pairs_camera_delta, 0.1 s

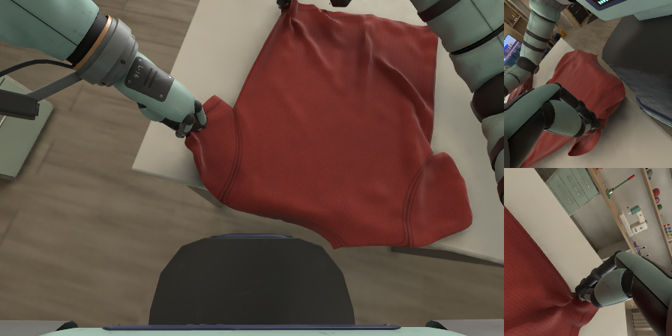R 59 -318 434, 1 5 100, -92 -40 3, 0, tips 10 35 104, 18 38 104, 3 43 107. L -97 -52 326, -4 28 96, -97 -24 3, 0, tips 10 -39 103, 17 -33 102, 3 -42 106. Base. Head 0 54. Camera 372, 0 -27 -96

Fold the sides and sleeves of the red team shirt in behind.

R: position x=+4 y=+0 z=-4 rotation rx=+0.4 ry=-1.1 rz=-0.2 thumb thumb_x=+10 thumb_y=+38 thumb_z=-27 index index_x=-5 index_y=-26 index_z=-18 middle middle_x=+2 middle_y=-18 middle_z=-12 | L: position x=+12 y=-1 z=-15 rotation rx=-0.6 ry=-1.1 rz=-0.2 grip=+1 thumb thumb_x=+9 thumb_y=-36 thumb_z=-26 index index_x=-4 index_y=+21 index_z=-16 middle middle_x=+2 middle_y=+17 middle_z=-10 | base forward=+0 left=+0 turn_left=+0.0
